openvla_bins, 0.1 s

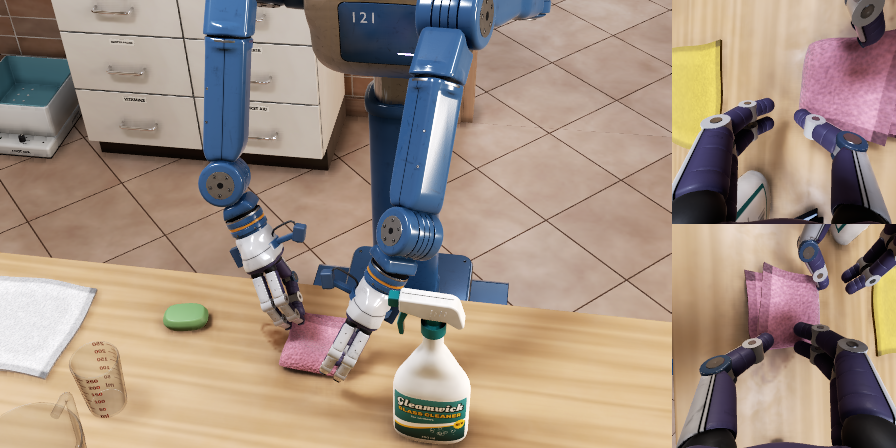R -66 139 1464, 44 87 21, -20 32 -93, 22, tips 0 -20 146, 12 19 146, -12 19 147. L 1 206 1389, -44 82 37, 19 -32 93, 22, tips 0 20 145, 12 -19 147, -12 -19 146. Camera 1113, -5 -75 -66

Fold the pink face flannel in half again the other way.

127 129 130 128 128 128 44 128 128 128 128 128 128 128 128 128 128 127 130 128 128 128 44 128 128 128 128 128 128 128 128 128
